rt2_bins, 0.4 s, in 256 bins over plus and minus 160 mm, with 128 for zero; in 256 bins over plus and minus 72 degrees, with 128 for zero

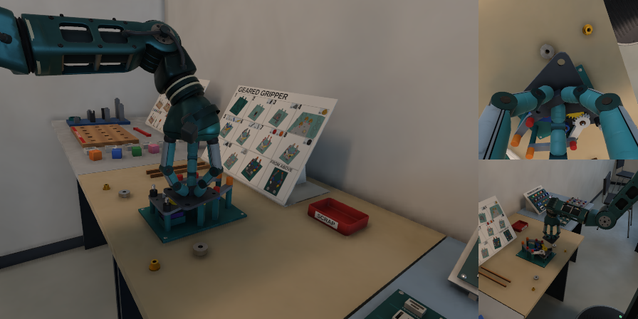R 503 -128 112, 0 0 -100, -31 95 0, 12, tips 0 -16 152, 11 7 152, -12 7 153. Base. Camera 203 -489 318, 73 61 -31, 66 -75 7

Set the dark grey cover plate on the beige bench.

0 112 53 117 128 128 129 254 128 128 128 128 128 129 128 128 128 128 128 128
